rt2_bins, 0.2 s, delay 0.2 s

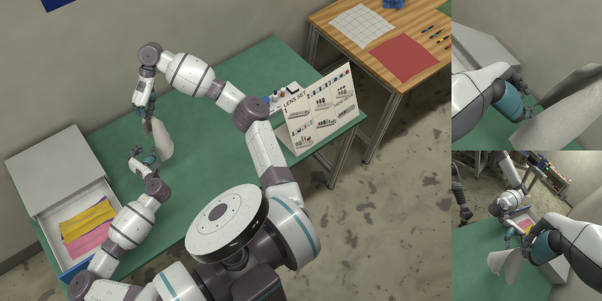R 804 -87 402, 0 -1 -100, -40 92 -1, 0, tips 24 55 150, 30 74 153, 7 56 152. L 786 -16 212, 69 -64 -34, -68 -73 0, 33, tips 21 -31 153, 30 -85 155, 6 -85 155. Base. Camera -260 201 1742, 46 -27 -85, -57 -82 -5

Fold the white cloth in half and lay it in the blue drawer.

0 128 128 128 128 128 128 255 128 128 128 128 128 128 128 128 128 141 122 126 128 128 128 182 128 128 128 128 128 128 128 128 128 128 128 128
